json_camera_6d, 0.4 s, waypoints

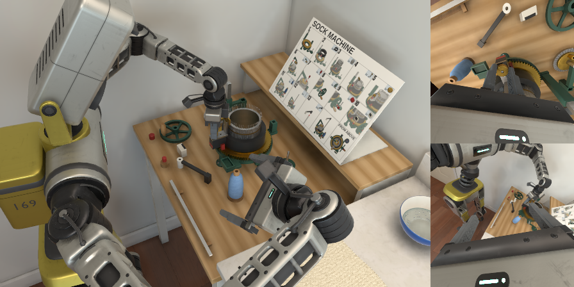R 51 81 769, -55 -12 83, 48 -86 19, 110. L -3 -37 1333, 0 72 69, 11 -69 72, 23. Base. Camera 1061, 0 -72 -69
{"right": {"position": [0.051, 0.081, 0.769], "rotation": [-0.687, -0.495, -0.532, 0.475, -0.860, 0.187], "gripper": 0.110}, "left": {"position": [-0.003, -0.037, 1.333], "rotation": [-0.994, -0.078, 0.079, 0.111, -0.690, 0.715], "gripper": 0.023}, "base": [0.000, 0.000, 0.000]}

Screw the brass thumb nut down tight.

{"right": {"position": [0.051, 0.082, 0.769], "rotation": [-0.687, -0.495, -0.532, 0.475, -0.860, 0.187], "gripper": 0.110}, "left": {"position": [-0.003, -0.038, 1.332], "rotation": [-0.994, -0.079, 0.080, 0.112, -0.690, 0.715], "gripper": 0.033}, "base": [0.000, 0.000, 0.000]}
